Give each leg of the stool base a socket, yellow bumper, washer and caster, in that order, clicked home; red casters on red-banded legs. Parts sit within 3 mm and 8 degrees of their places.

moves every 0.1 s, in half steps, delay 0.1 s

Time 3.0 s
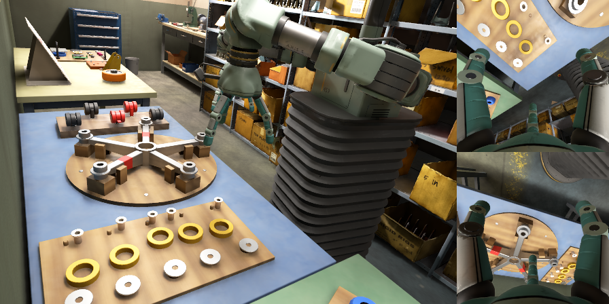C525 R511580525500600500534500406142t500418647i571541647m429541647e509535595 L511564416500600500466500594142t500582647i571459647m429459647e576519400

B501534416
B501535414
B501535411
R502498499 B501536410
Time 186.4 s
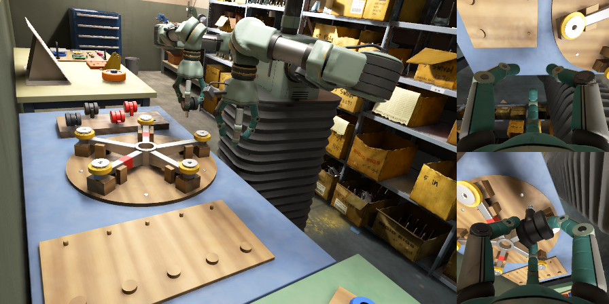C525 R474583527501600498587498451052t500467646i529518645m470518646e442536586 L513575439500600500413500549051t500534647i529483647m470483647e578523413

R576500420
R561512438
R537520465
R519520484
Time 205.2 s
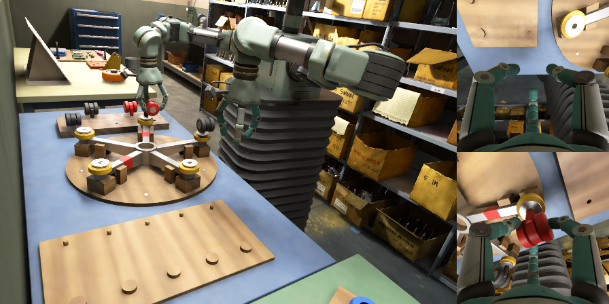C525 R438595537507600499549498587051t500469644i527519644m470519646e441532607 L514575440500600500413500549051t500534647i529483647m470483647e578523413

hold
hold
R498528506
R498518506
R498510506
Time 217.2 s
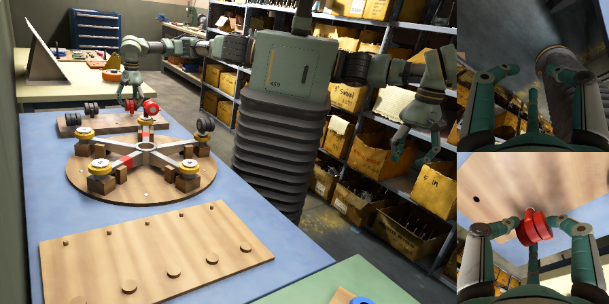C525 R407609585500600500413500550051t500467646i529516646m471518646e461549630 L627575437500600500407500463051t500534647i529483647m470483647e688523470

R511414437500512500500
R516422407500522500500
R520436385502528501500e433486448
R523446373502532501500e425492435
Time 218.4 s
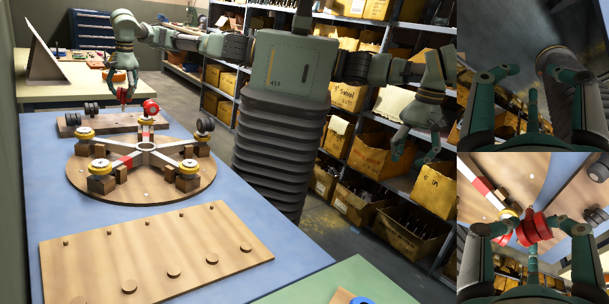C525 R415584534500600501441499580051t500467646i529516646m471517646e432540599 L627575437500600500407500463051t500534647i529483647m470483647e688523470

R524476363500532500500
R524478363499532502500
R524480363499532502500
R525482364499532502500
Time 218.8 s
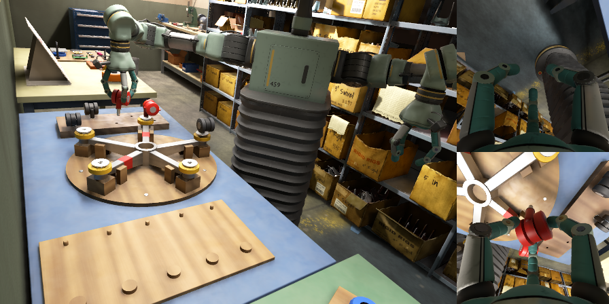C525 R419581511500600502456498590051t500467646i528517646m470517646e423536579 L627575437500600500407500463051t500534647i529483647m470483647e688523470

R525484364500532500500
R526486362500532500500 L501498502
R524490361500534500500e503474362
R524492361499532502500e512476360
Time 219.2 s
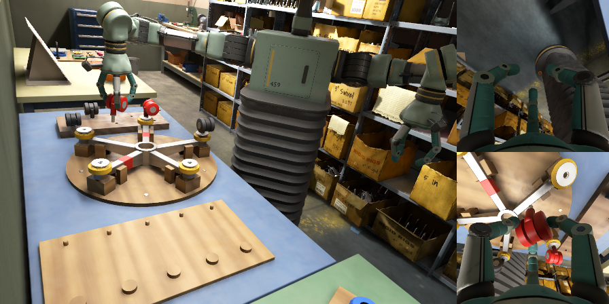C525 R422578489500600503473498596051t500467646i528517646m470517646e420531557 L627575437500600500407500463051t500534647i529483647m470483647e688523470

R524494363499532502500
R525496364499530502500
R525504366498526499500
R524512370498518499500
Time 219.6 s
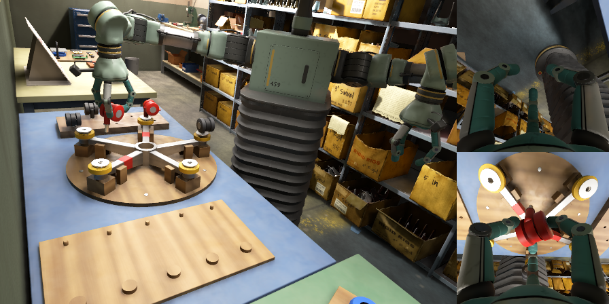C525 R425578469500600503489497599051t500467646i528517646m470517646e423528534 L627575437500600500407500463051t500534647i529483647m470483647e688523470

R520522389i466481481m534477480
R515530415499504502500
R510530451
R505526476
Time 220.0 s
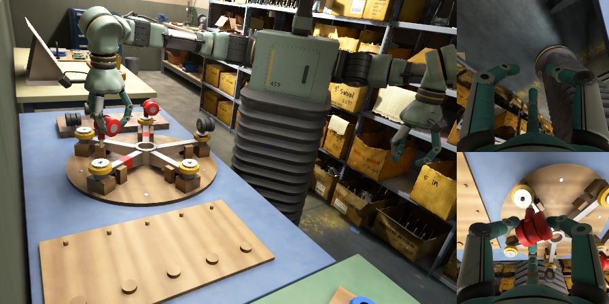C525 R429581446501600503499497600051t500467646i528517646m470517646e429528515 L627575437500600500407500463051t500534647i529483647m470483647e688523470

R502516494
hold
R499500502498500499500
hold
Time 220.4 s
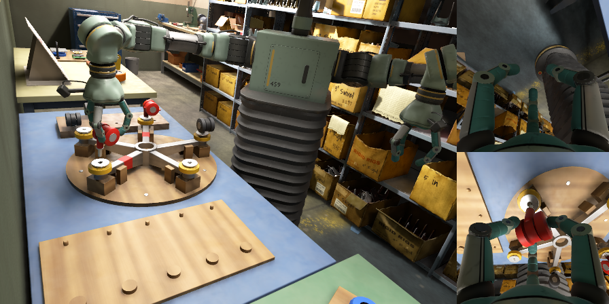C525 R430585443500600503500497600051t500467646i528517646m470517646e431530512 L627575437500600500407500463051t500534647i529483647m470483647e689523471

hold
hold
R499498504499500498500
R498502501498500493500
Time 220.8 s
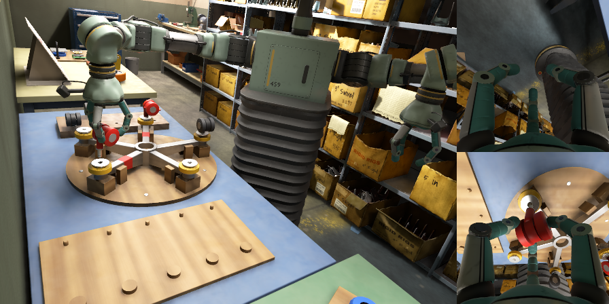C525 R430585443500600502500498600051t500467646i528517646m470517646e431530512 L627575437500600500407500463051t500534647i529483647m470483647e689523470

R496504501499500489500i467481482m534477479
R494506498499500489500
R496508499498500491500
R498510499
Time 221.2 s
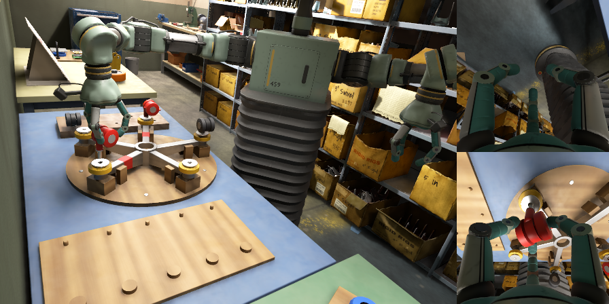C525 R429586442506600502499498600051t500467646i528517646m470517646e431531512 L627575437500600500407500463051t500534647i529483647m470483647e688523470

R499512502
R499512502
R501512502
R501510502
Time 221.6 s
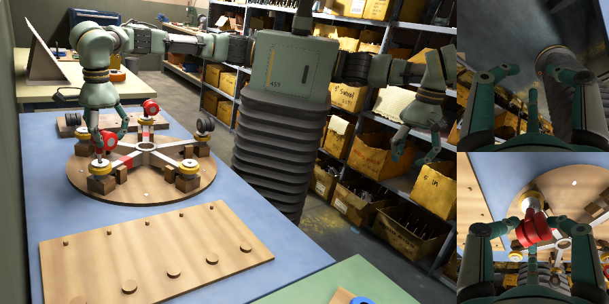C525 R429588442507600501499499600051t500467646i528517646m470517646e430533512 L627575437500600500407500463051t500534647i529483647m470483647e688523470

R501512502i468481482
R501510502
hold
hold
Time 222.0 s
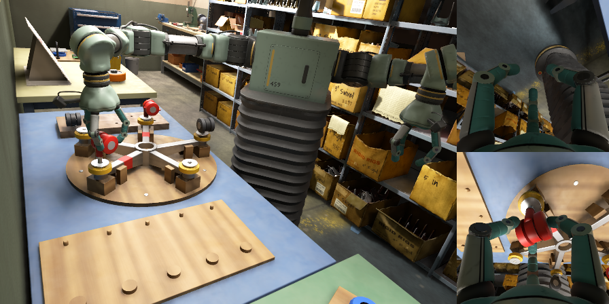C525 R429591442507600501499499600051t500467646i528516646m470517646e430534512 L627575437500600500407500463051t500534647i529483647m470483647e688523470

hold
Rt499529487m535477478
hold
R499498502t499532485i465479479m538475474
R499510502t499534483i462477476m541473471
R499524502t499535482i462477475m541473470
R501534502502500499500t499535482
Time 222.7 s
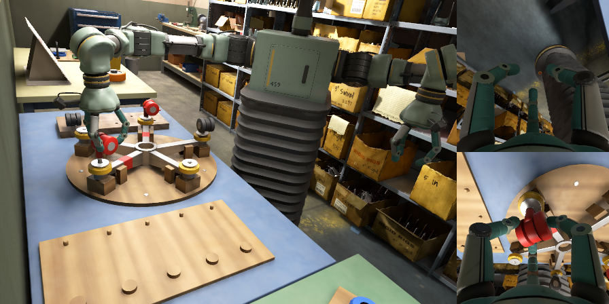C525 R429592442507600501499499600051t500467646i528516646m470517646e430535512 L627575437500600500407500463051t500534647i529483647m470483647e688523470

R499538502t499535482m542473469
R500538500503500497500t499535482
R498544499
R498544499505500497500t500533484i460476472m542476472
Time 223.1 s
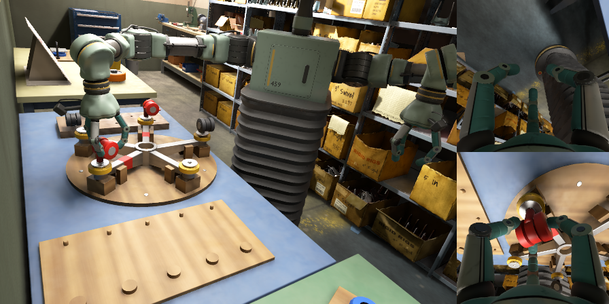C525 R429595442508600501500499600050t500468645i527517645m470517646e431537512 L627575437500600500407500463051t500534647i529483647m470483647e688523470

hold
hold
hold
hold
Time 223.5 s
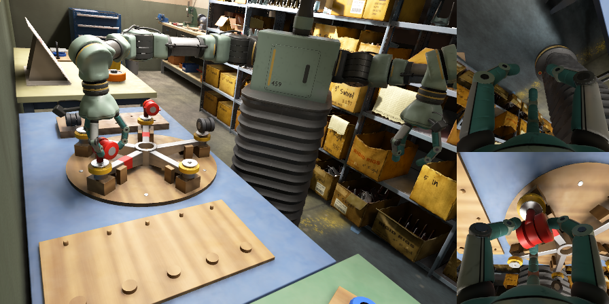C525 R429596442509600502500498600050t500470644i527519644m470520645e432537510 L627575437500600500407500463051t500534647i529483647m470483647e688523470

hold
R499530504
R499522504
R499514504
R499508504t500524490i468479483m534479482
R499506504t500508497i488492496m513492496
